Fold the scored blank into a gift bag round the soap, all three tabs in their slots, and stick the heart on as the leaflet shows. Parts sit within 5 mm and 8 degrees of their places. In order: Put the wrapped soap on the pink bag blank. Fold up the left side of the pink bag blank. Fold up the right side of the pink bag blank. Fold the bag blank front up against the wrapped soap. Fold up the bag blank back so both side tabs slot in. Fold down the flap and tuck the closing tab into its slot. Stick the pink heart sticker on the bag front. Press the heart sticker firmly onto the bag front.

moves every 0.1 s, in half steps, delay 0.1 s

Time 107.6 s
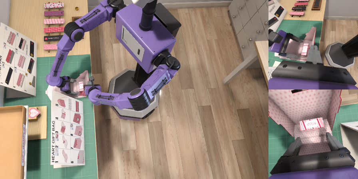C568 R434904405551586509517500402086e442800449 L460875404471568568596524517000e531779345

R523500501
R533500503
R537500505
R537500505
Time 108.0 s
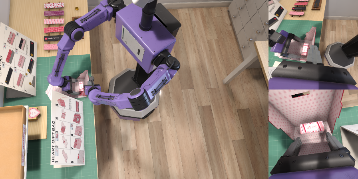C568 R438904405551586509518500402086e443798449 L460875404471568568596524517000e531779345

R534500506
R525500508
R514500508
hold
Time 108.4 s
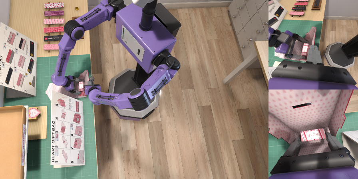C568 R442904406551586509518500402086e443794449 L460875404471568568596524517000e531779345

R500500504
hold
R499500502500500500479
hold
